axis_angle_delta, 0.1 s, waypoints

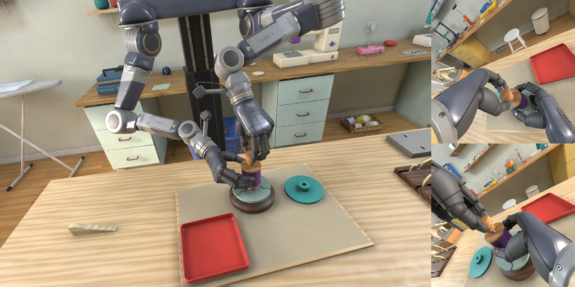R 530 27 104, 37 86 -34, 92 -40 0, 46, tips 16 17 124, 24 77 126, 6 78 126, -10 43 56, -22 41 51. L 532 31 176, 1 -1 -100, -96 -28 0, 25, tips 14 -26 124, 24 -66 126, 6 -66 125, -10 -43 56, -22 -42 51. Base. Camera 979 -119 542, -82 11 -57, 20 97 -11

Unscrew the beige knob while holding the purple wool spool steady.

right position: 0.1 -0.1 -0.2; rotation: -0.16 0.92 -0.37 0.6; gripper: 3.2; thumb: 0.3 4.3 -1.6; index: -0.3 -2.4 -0.6; middle: -0.1 -2.2 -0.6; ring: 0.0 0.0 0.0; little: 0.0 0.0 0.0
left position: 0.0 0.0 0.1; rotation: 0.01 0.02 1.00 30.0; gripper: 1.1; thumb: 0.0 -0.1 0.0; index: 0.0 0.1 0.0; middle: 0.0 0.1 0.0; ring: 0.0 -0.1 0.0; little: 0.1 0.1 0.0
base: 0.0 0.0 0.0
